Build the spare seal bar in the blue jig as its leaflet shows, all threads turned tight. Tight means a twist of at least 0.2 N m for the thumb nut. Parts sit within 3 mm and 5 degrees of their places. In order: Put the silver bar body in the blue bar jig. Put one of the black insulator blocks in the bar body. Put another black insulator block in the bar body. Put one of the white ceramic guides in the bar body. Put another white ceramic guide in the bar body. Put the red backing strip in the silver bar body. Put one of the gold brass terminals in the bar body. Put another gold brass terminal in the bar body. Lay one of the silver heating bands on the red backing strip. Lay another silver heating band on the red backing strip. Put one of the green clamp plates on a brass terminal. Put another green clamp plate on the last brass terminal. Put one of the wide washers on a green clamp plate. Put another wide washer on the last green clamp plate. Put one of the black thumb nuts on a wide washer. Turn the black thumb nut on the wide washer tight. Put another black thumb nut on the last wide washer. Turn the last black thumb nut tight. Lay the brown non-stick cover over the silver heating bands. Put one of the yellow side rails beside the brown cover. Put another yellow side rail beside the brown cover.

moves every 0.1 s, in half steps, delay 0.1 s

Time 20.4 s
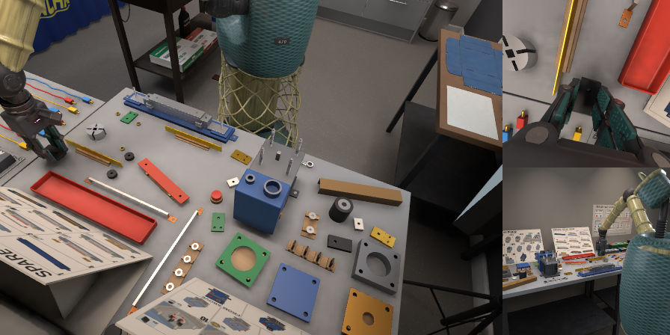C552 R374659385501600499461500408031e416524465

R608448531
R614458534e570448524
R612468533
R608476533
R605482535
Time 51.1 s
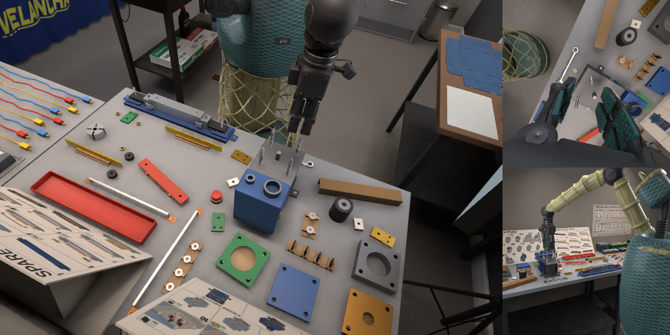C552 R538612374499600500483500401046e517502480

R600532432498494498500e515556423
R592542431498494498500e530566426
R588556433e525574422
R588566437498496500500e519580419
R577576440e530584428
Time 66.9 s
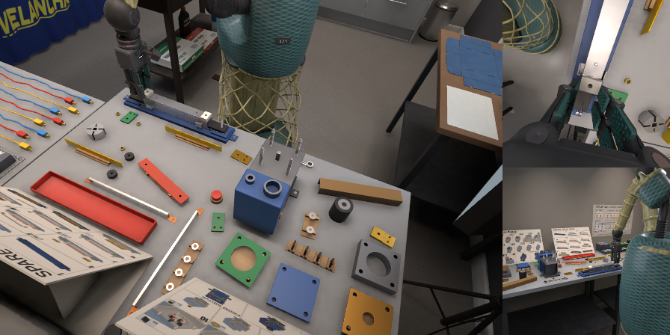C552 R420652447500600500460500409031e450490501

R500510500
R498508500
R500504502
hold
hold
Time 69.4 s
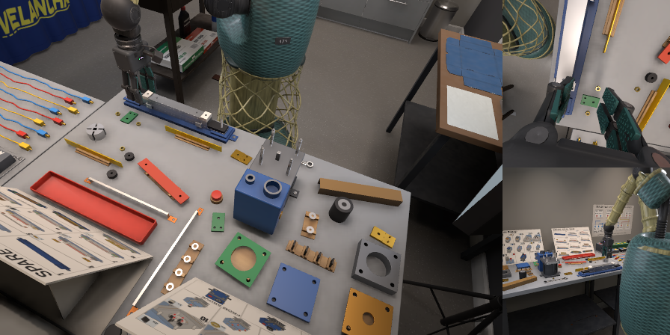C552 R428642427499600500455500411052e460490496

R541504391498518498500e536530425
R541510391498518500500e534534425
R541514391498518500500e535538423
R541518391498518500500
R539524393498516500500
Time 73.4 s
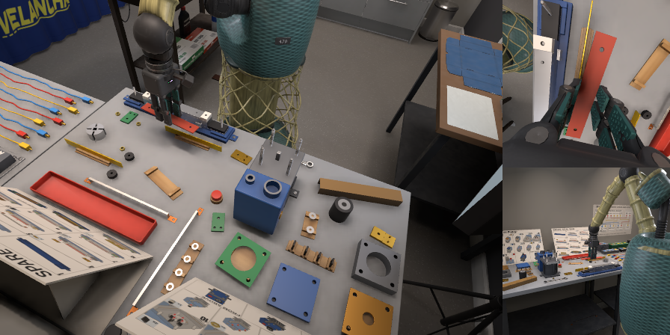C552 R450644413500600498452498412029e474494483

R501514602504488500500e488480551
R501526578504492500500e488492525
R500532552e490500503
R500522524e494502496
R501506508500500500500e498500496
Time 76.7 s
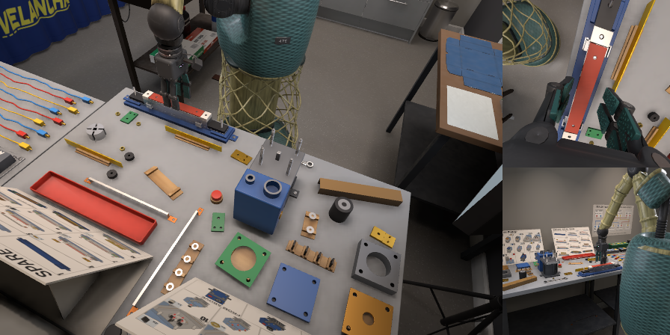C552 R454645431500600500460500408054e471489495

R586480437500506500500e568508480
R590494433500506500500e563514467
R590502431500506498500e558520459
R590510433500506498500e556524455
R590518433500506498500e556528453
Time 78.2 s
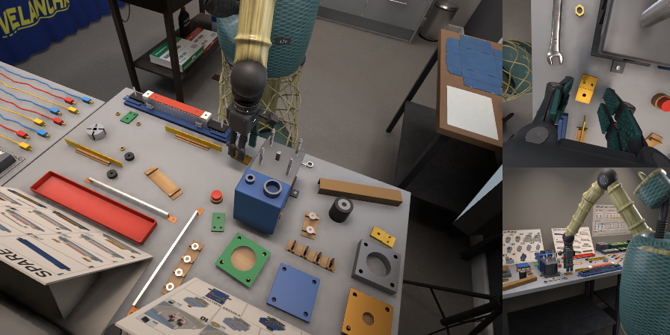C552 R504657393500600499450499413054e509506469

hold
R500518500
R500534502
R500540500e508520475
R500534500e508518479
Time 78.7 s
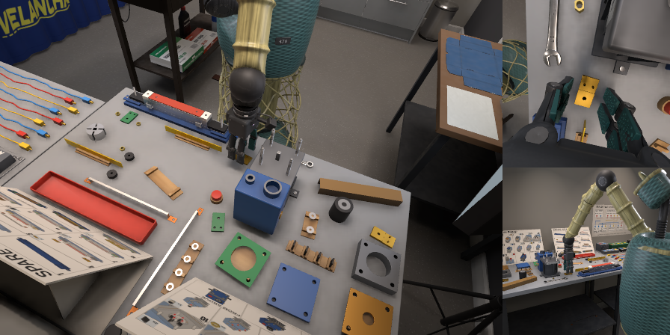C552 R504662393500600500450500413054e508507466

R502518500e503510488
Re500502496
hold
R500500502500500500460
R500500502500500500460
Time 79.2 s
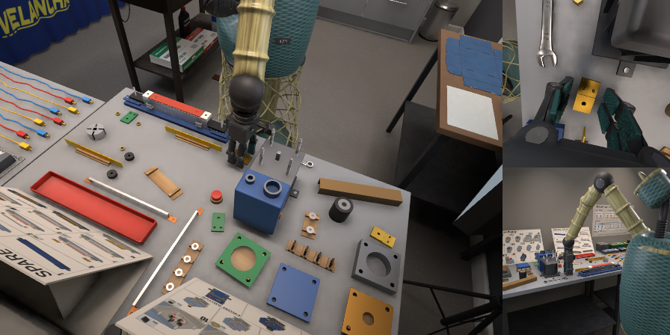C552 R504665393500600500450500413054e509510463

R500498500500500500460
R500498500500500500468
R500500500
hold
hold
R490472505
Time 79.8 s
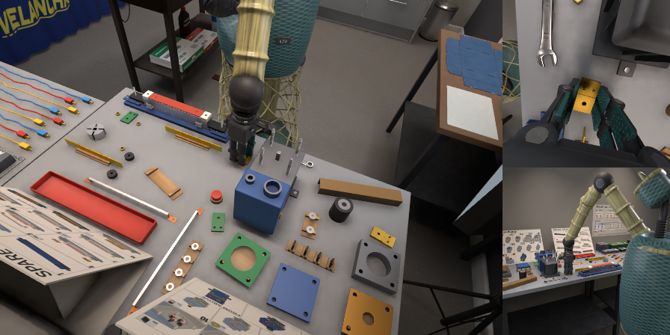C552 R504665393500600500450500413031e509510463

R473444510
R448432524
R423436534500498500500
R406446540500496500500
R400454546e444464547
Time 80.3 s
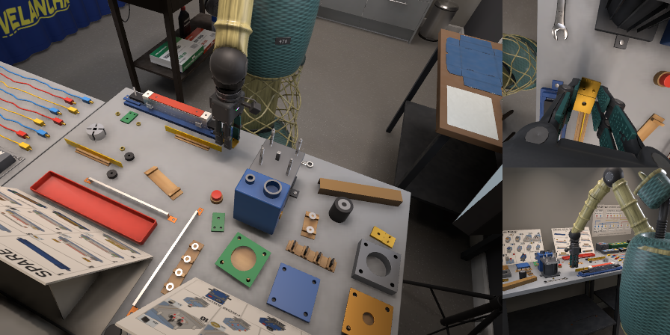C552 R490651399501600499451500413031e501501473

R401462550502496502500
R401468552502494502500
R399476556500494502500
R399480558500496502500
R401482560502496502500
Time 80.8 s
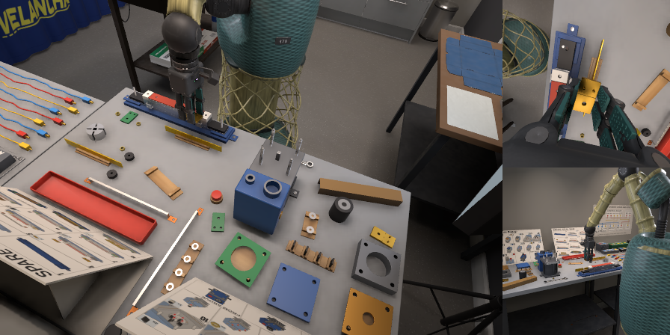C552 R463642413501600499455499411031e482492486

R402486562502494502500e446486544
R402492566e448488544
R402494568500496502500e448490544
R406498572502496502500
R410506573502496502500e457496535
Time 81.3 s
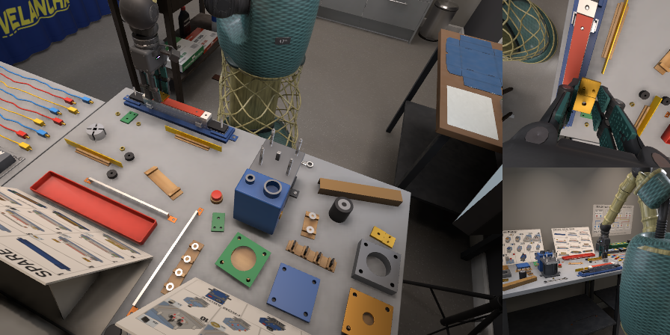C552 R436640431501600499459499409031e465488499

R416516571e472500518
R422522566e482502500
R443530553e479506488
R465534537e477510484
R482522519e489508487
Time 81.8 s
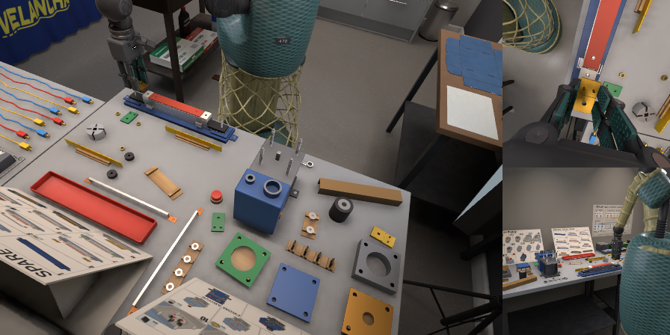C552 R417646448501600499460500408031e454488504

R496506506e499504494
Re502500496
hold
R500500500
R500504500
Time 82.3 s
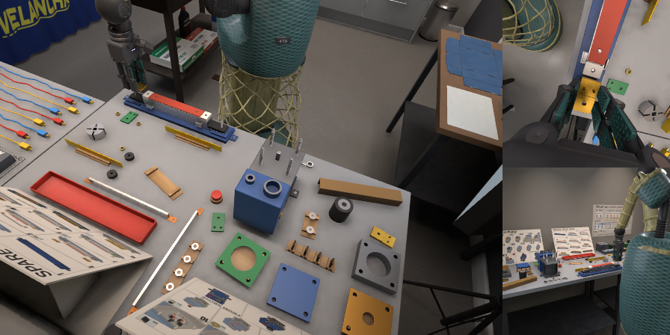C552 R415648449500600500460500408031e452489503

R500506500
R502506500
R502506500
R502506500
R502506500
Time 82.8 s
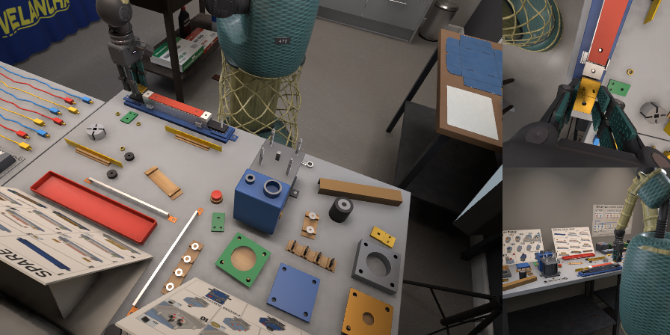C552 R415650449500600500460500408031e451489501

R500506500
R500508500
R500510500
R500510500
R500510500
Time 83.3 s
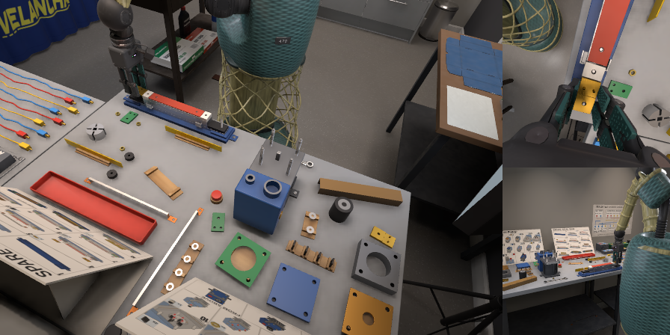C552 R415652449500600500460500408031e450490499

R500510500
R500510500
R500510500
R500510500
R500510500
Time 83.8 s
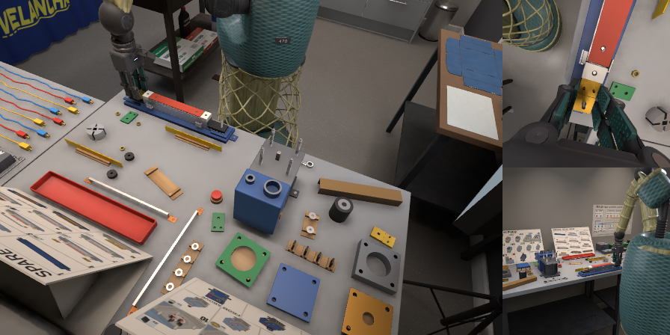C552 R415656449500600500460500408031e448492497

R500510500
R502508500
R502506500
hold
hold
R500498500
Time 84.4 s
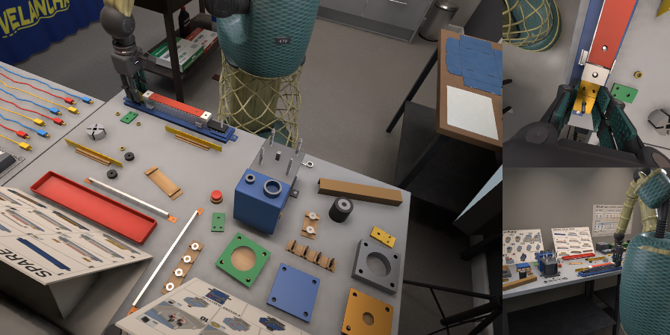C552 R415658449500600500460500408031e446493495

hold
hold
hold
R502500500500500500512
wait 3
R500494500
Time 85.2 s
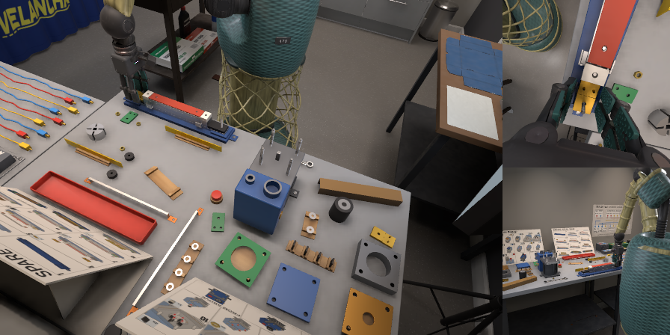C552 R415658449500600500460500408044e446493495

R500480500
R508460497500498500494
R525438486
R547426472500500500500
R570428458e586476527
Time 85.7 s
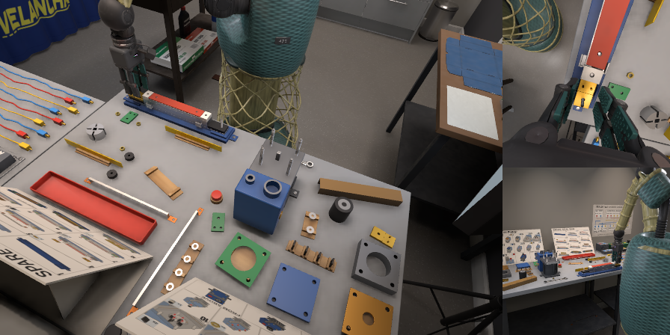C552 R418650447500600500461500408038e452489501

R585436447500502500500e595482514
R593444444e588490509
R595450442e576494506
R597456440500502498500e570498502
R600460438e566502498
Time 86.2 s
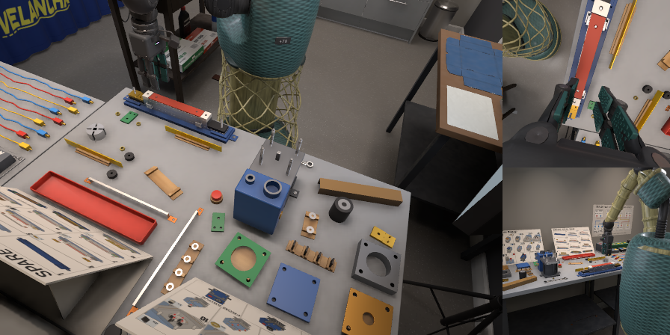C552 R440632434499600500460499409038e476485506

R600464436500502498500e563504495
R600466436498504498500e561508491
R602470436e559510489
R604472436500502498500e557512485
R604474435500504498500e556516481
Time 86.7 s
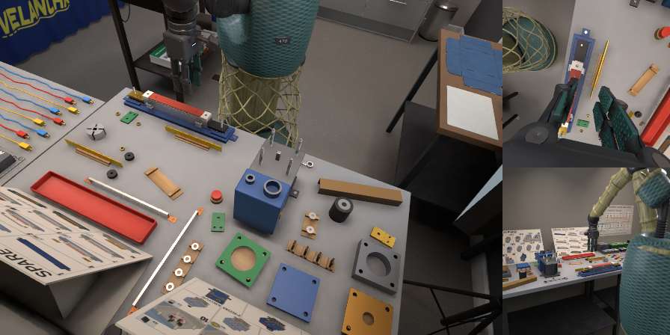C552 R464623418499600500457499410038e496487504

R602478434e556518477
R602482434498504498500e554520474
R604482435e553522472
R606486435500502498500e541524469
R604488433500504498500e515520463
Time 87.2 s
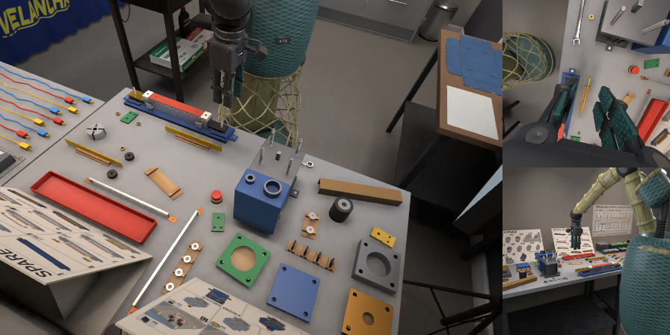C552 R495616399499600500454499411038e513492498

R604492433e494516455
R602494432498504498500e494518451
R604496433498504498500e495522445
R606500433498504498500e507528442
R604504433500504498500e505534436
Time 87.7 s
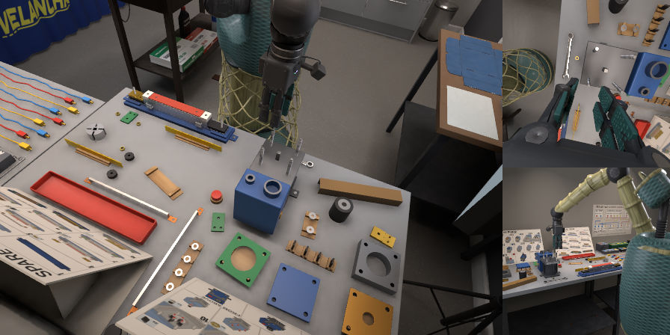C552 R524613381499600500451500413038e516498486

R604508433500504498500e512540435
R602512432498504498500e510546431
R602516432e522552434
R602522432498502498500e520560427
R602530434498504498500e522568426
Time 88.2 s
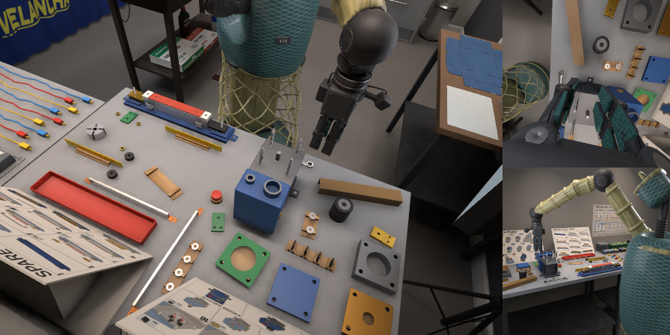C552 R552615363500600500449500414038e521510468

R598538434e528576428
R596544436498502500500e524584424
R594554438498502500500
R587566439498504498500
R579578444e526608432
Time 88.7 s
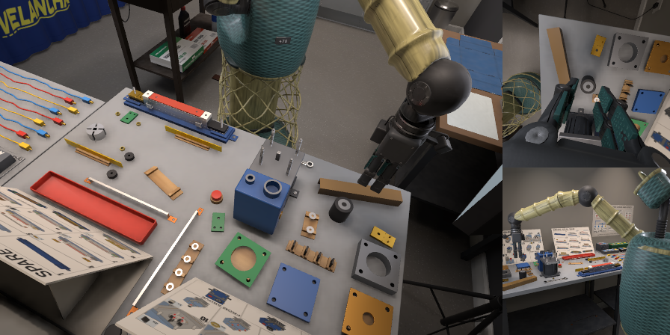C552 R579625345499600500446500416038e529532448

R568588452
R550596458498502498500
R539596469
R524580480
R509556489
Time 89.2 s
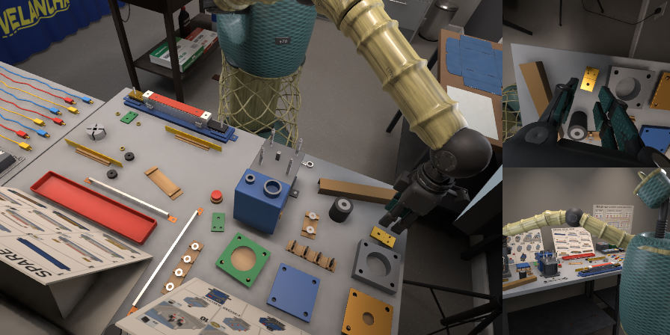C552 R596648333500600501445500417038e538561434

R501526494
R500508500
hold
R500500500
hold
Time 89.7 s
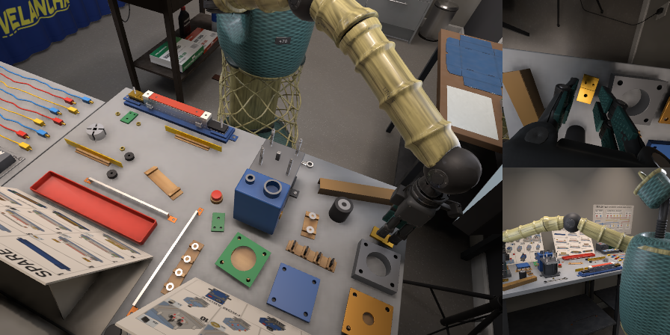C552 R597656332500600500445500417038e539567432

R498506498
R496510498
R496512498
R498510500
R500510502
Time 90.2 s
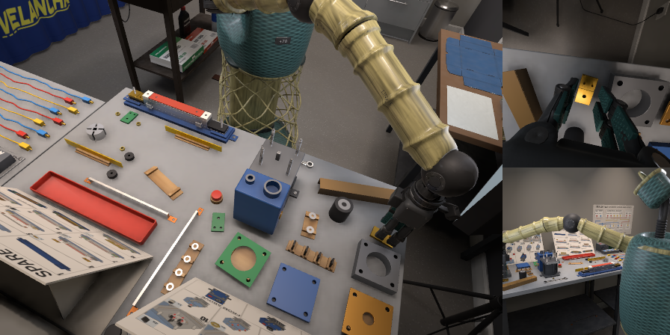C552 R597658331500600500445500417038e539568431

R502510502
R502510500
R500512500
R500512500
R500510500
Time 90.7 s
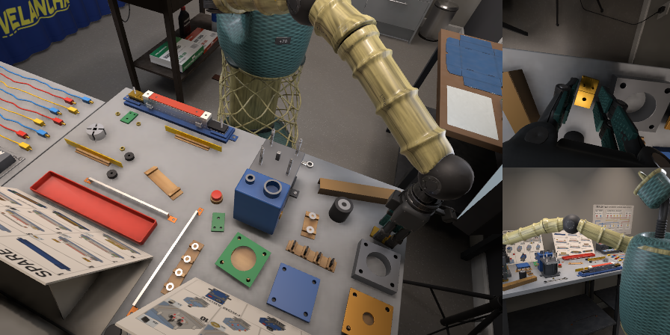C552 R597661331500600500445500417038e539569431

R500510500
R500512500
R500512500
R500510500
R500506502
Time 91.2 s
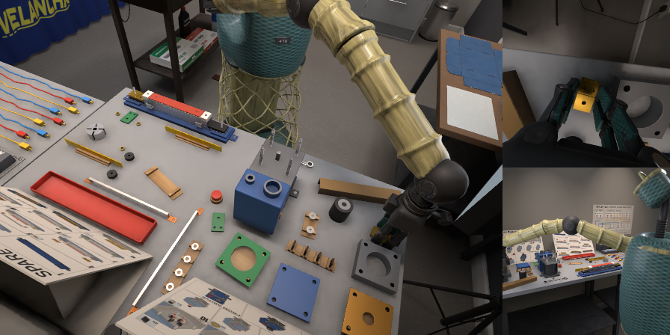C552 R597664331500600500445500417038e539571431

hold
hold
hold
R500498500500500500462
hold
hold
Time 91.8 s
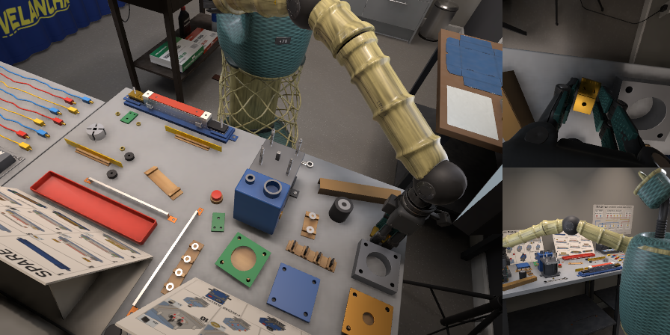C552 R597665331500600500445500417037e539571430

R500500500
hold
hold
R500476500
R498450504
R492428523500504500500
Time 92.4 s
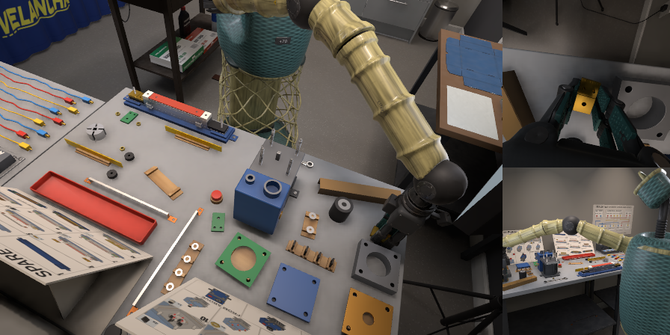C552 R597663331500600500445500417031e539570431

R484422547500514500500e477404532
R468428574500530500500e449378538
R452440594502546500500e445368552
R441454603502558500500e464372571
R435464605502568500500
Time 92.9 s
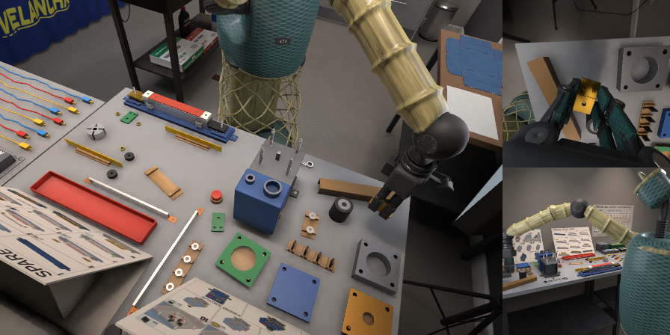C552 R590645346501600499428499431031e530542441

R425474604502578500500e485400585
R417478599504584502500e475412578
R412484595504588500500
R408488589502592500500e485432579
R407492584502594502500e484442573
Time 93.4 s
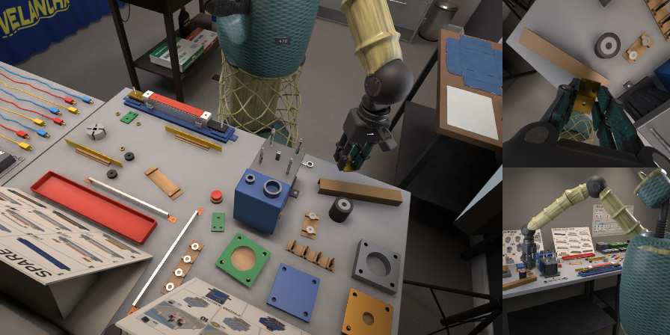C552 R570639374501600499400501497031e525515464

R403492580502594502500e482448567
R397496574502594500500e467452557
R394498571502596500500e464458551
R388500567502594500500e485468555
R386500561502592500500e501474556
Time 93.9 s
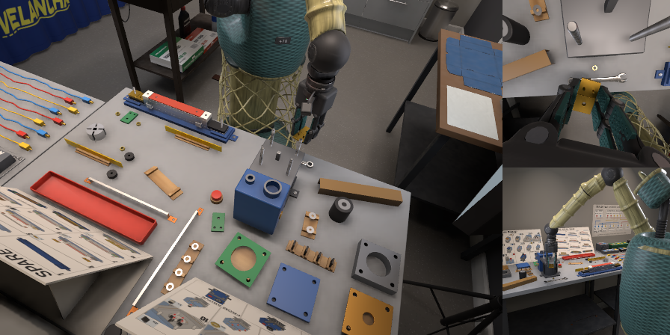C552 R543637395501600499435501576031e517500482

R387504557502588502500e483476541
R383506550502582502500e477480530
R378510546502574500500
R378514542500566502500
R383520536500556502500
